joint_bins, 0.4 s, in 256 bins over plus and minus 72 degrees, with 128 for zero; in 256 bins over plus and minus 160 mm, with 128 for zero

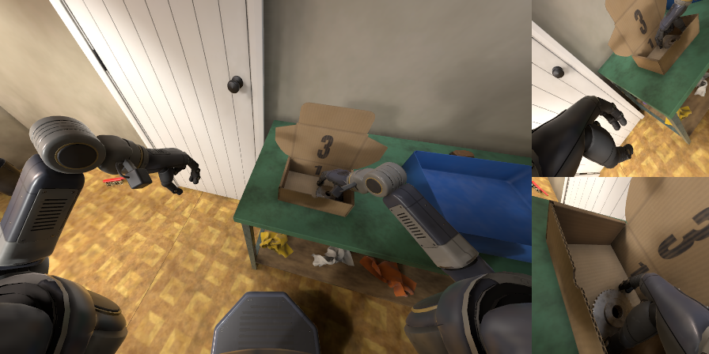R joints 71 54 -85 108 49 -68 12, 481 -231 17, 1 0 -100, 94 34 1, 96, tips 16 -8 124, 24 101 126, 7 104 125, -10 41 61, -22 40 55. L joints 68 67 -56 122 79 -93 8, 401 215 174, 0 0 -100, -82 57 0, 31, tips 15 -23 125, 24 -69 125, 7 -70 126, -10 -40 66, -22 -39 59. Torso joints 496. Base. Head 0 50. Camera 109 0 552, 64 0 -77, 0 -100 0

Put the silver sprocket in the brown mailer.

126 132 133 131 132 123 130 247 127 132 129 128 127 128 128 126 128 128 128 131 129 127 130 128 128 128 128 128 128 128 83 128 128 128 128 128 128 128 128 128 128 128 128 128 128 128 128 128 128 128 128 128
